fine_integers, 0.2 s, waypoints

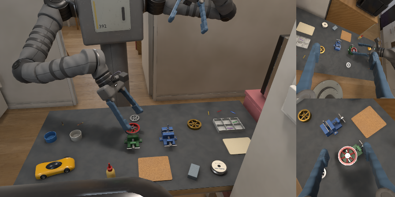R 583 -2 112, 33 46 -83, 80 -59 0, 88. L 444 251 400, 68 -34 -65, -13 -93 34, 124. Camera 1188 -90 616, -80 20 -56, 24 97 -1
58319,-176,11174,-24730,-12464,-7635,8796,44356,25082,40034,25561,122,10586,12400

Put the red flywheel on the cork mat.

58318,-177,9773,-24730,-12461,-7637,8796,44355,25079,40032,25562,122,10586,12400
